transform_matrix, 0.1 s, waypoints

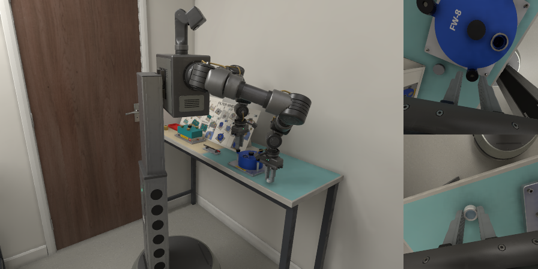R 421 -284 28, 0 0 -100, -22 98 0, 23. L 387 -13 114, 0 0 -100, -88 -48 0, 29. Base. Camera -313 -1297 639, 33 89 -30, 94 -34 1
right matrix: -0.976 -0.217 -0.002 0.421 -0.217 0.976 -0.001 -0.284 0.002 0.000 -1.000 0.028; gripper: 0.023
left matrix: 0.475 -0.880 0.001 0.387 -0.880 -0.475 -0.001 -0.013 0.001 0.000 -1.000 0.114; gripper: 0.029
base: 0.000 0.000 0.000

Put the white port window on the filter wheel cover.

right matrix: -0.952 -0.307 -0.003 0.402 -0.307 0.952 -0.002 -0.263 0.004 0.000 -1.000 0.055; gripper: 0.014
left matrix: 0.475 -0.880 0.002 0.381 -0.880 -0.475 -0.001 0.009 0.002 -0.001 -1.000 0.133
